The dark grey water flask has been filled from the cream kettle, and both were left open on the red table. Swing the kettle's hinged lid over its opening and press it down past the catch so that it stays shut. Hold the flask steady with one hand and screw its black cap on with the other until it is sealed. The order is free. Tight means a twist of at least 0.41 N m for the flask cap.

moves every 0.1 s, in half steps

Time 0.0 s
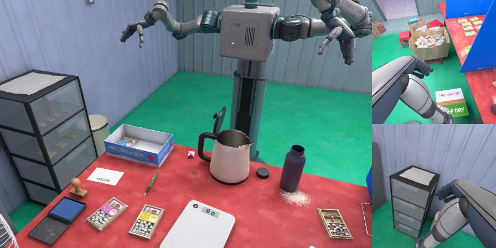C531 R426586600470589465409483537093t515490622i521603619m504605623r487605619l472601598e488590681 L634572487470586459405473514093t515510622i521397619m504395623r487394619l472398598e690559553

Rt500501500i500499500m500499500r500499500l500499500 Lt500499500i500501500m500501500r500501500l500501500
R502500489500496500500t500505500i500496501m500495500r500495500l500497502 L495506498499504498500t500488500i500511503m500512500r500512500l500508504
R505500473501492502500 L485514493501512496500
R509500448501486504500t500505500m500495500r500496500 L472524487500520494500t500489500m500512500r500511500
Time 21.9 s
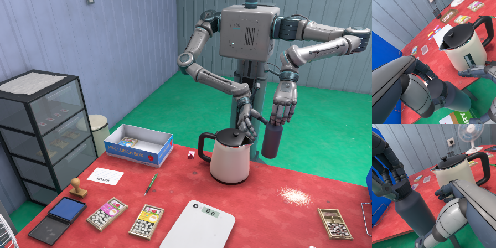C531 R572641468562547437431496428093t515491622i522603619m504604623r488604620l472601599e500608577 L580621460500600500537500593036t516478621i523427623m504427624r488435620l472433608e668567522

R536510468t500505500m500495500l500497502
R536510464t500505500i499495501m500495500r500497499l500497502
R532508470t500505500m500495500r500496500l500496502e549504483
R524508477t500505500m500495500r500496500
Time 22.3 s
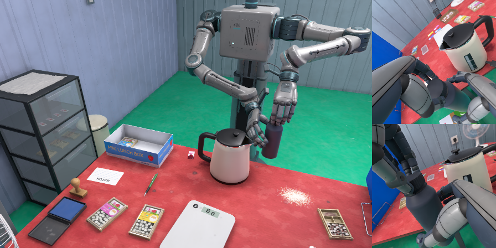C531 R580643461563547438431496428083t515498622i521596621m504597623r488598620l472597601e510608572 L580621460500600500537500593036t516478621i523427623m504427624r488435620l472433608e668567522

R513504489t500505500i500497501m500495500r500495500l500496502
Rt500504500i500486502m500495500l500496502
Rt500504500i500486502m500495500r500496500
Rt500503500i500490501m500495500r500496500l500496502
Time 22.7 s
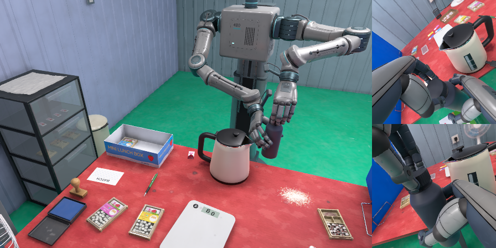C531 R581644459562547437431496428070t515503622i521586623m504591623r488593620l472592603e513608571 L580621460500600500537500593036t516478621i523427623m504427624r488435620l472433608e668567522

Rt500503500i500501500m500495500r500496500l500496501 Li497528492m501524490
Rt499503500m500495500r500496500l500496501
Rt499503500i500502500m500495500r500496500
Rt500503500m500495500r500496500l500501500
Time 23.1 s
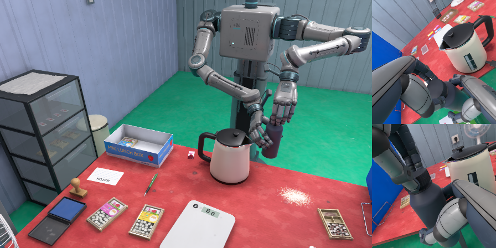C531 R581644459562547438431496428064t515507622i521587623m504585623r488588620l472587605e513608571 L580621460500600500537500593036t517478621i521427623m505427623r488435620l472433608e668566522

R500500500t500504500m500495500r500496500
Rt500504500m500495500r500496500
Rm500495500r500496500l501497501
Rt500503500m499495500r500495500l501496501
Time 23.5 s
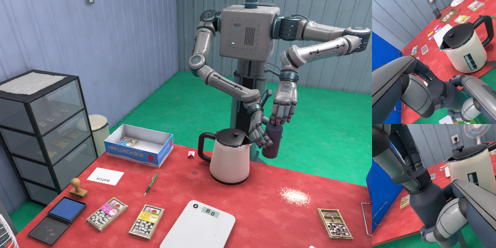C531 R581644459562547437431496428057t515511622i521587623m505580623r488584620l472588605e513608571 L580621460500600500537500593036t517478621i521427623m505427623r488435620l472433608e668566522

Rt500501500m499500500r500495500l500496501
Rt501516498i500491501m500495499l500493502
Rt503535491i500481500m500490497
Rt504547482i500473498m501484496r500493499
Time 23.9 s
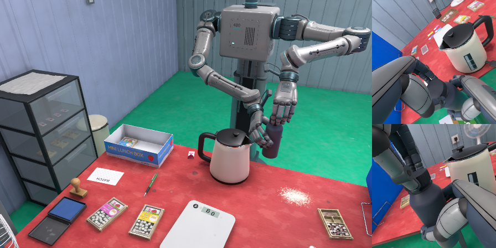C531 R581644459562547437431496428054t516513622i521585623m504579623r488581620l472581607e513608571 L580621460500600500537500593036t517478621i521427623m505427623r488435620l472433608e668566522

L500496500500504500500
Rt504547481i499475497m501484496r500492499l500498500 L500496500498516501500
L500496500498528501500
Rt503547480 L500496500500534500500
